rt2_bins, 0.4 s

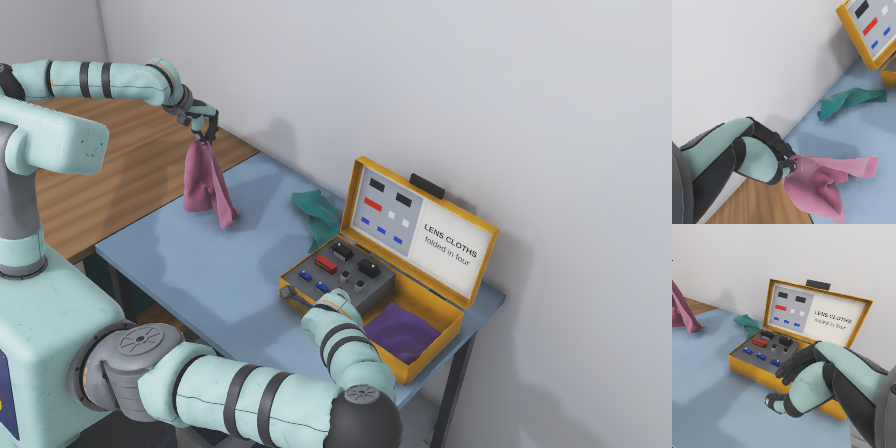R 431 -214 972, -1 57 -82, 100 0 -1, 22, tips 12 22 104, 18 57 105, 3 57 105. L 591 256 1035, 1 0 -100, -100 2 -1, 0, tips 13 -35 103, 19 -44 105, 4 -43 103. Base. Camera -219 -754 1910, 60 47 -65, 65 -76 6

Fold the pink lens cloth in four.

0 128 128 128 128 128 128 183 128 128 128 128 128 128 128 128 128 99 108 170 129 127 122 255 128 128 128 128 128 128 128 128 128 128 128 128
